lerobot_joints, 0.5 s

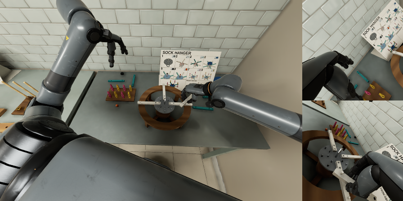R joints 57 65 -68 124 69 -43 9, 510 -45 975, 3 4 -100, 44 90 5, 11, tips 17 31 123, 25 59 125, 6 59 124, -13 42 56. L joints 16 58 12 132 58 -101 32, 499 339 1158, 1 0 -100, -100 1 -1, 96, tips 17 13 122, 29 -106 123, 6 -107 125, -13 -40 67. Torso joints 700. Base. Camera 119 25 1445, 55 20 -81, 35 -94 0
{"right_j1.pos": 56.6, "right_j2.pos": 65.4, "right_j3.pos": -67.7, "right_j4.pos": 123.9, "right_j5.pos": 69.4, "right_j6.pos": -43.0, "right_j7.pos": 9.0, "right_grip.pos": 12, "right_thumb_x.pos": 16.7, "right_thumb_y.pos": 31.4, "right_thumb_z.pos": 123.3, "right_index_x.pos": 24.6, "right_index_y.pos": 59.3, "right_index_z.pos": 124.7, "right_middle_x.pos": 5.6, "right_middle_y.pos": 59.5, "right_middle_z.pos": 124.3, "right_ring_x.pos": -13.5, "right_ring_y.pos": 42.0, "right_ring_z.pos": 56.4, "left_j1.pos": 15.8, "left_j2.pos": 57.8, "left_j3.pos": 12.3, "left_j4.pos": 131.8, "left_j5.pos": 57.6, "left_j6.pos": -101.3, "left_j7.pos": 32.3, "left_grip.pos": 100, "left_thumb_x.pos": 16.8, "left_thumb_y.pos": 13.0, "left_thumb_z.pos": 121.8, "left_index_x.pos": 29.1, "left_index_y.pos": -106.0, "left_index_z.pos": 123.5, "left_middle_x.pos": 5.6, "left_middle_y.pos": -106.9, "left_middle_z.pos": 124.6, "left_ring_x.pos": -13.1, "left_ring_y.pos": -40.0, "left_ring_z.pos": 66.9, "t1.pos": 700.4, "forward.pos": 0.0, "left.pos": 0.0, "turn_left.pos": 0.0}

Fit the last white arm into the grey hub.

{"right_j1.pos": 62.0, "right_j2.pos": 58.7, "right_j3.pos": -70.1, "right_j4.pos": 129.0, "right_j5.pos": 88.8, "right_j6.pos": -48.5, "right_j7.pos": -20.3, "right_grip.pos": 0, "right_thumb_x.pos": 17.7, "right_thumb_y.pos": 41.1, "right_thumb_z.pos": 120.3, "right_index_x.pos": 24.5, "right_index_y.pos": 54.6, "right_index_z.pos": 123.4, "right_middle_x.pos": 5.6, "right_middle_y.pos": 54.9, "right_middle_z.pos": 122.8, "right_ring_x.pos": -13.3, "right_ring_y.pos": 42.0, "right_ring_z.pos": 56.3, "left_j1.pos": 15.9, "left_j2.pos": 57.8, "left_j3.pos": 12.4, "left_j4.pos": 131.8, "left_j5.pos": 57.6, "left_j6.pos": -101.3, "left_j7.pos": 32.3, "left_grip.pos": 100, "left_thumb_x.pos": 16.8, "left_thumb_y.pos": 12.6, "left_thumb_z.pos": 122.0, "left_index_x.pos": 29.1, "left_index_y.pos": -105.9, "left_index_z.pos": 123.5, "left_middle_x.pos": 5.6, "left_middle_y.pos": -106.9, "left_middle_z.pos": 124.6, "left_ring_x.pos": -13.0, "left_ring_y.pos": -40.1, "left_ring_z.pos": 67.3, "t1.pos": 700.0, "forward.pos": 0.0, "left.pos": 0.0, "turn_left.pos": 0.0}
